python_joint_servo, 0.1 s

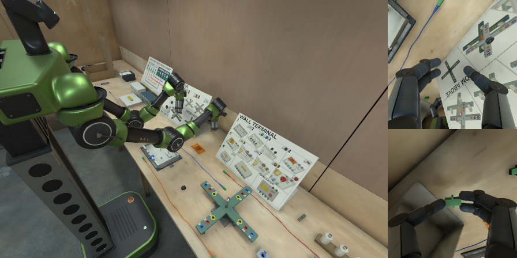R joints -5 47 60 33 -82 127, 759 -105 53, 2 1 -100, -50 -87 -2, 23, tips 0 -20 129, 12 19 131, -12 19 130. L joints -22 37 100 -37 -111 -140, 619 75 165, 0 0 -100, 77 64 0, 43, tips 0 30 146, 12 -30 147, -12 -30 147. Torso joints 518. Base. Camera 64 -772 780, 49 62 -61, 79 -61 2
right.servo_j([-0.082, 0.821, 1.052, 0.576, -1.430, 2.215])
right.gripper.move(0.023)
right.move_thumb(0.000, -0.020, 0.129)
right.move_index(0.012, 0.019, 0.131)
right.move_middle(-0.012, 0.019, 0.130)
left.servo_j([-0.378, 0.651, 1.745, -0.647, -1.930, -2.449])
left.gripper.move(0.043)
left.move_thumb(0.000, 0.030, 0.146)
left.move_index(0.012, -0.030, 0.147)
left.move_middle(-0.012, -0.030, 0.147)
torso.move(0.518)
base.move(0.000, 0.000, 0.000)

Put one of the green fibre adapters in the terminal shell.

right.servo_j([-0.081, 0.825, 1.065, 0.575, -1.446, 2.225])
right.gripper.move(0.020)
right.move_thumb(0.000, -0.019, 0.128)
right.move_index(0.012, 0.018, 0.130)
right.move_middle(-0.012, 0.018, 0.130)
left.gripper.move(0.044)
left.move_thumb(0.000, 0.031, 0.146)
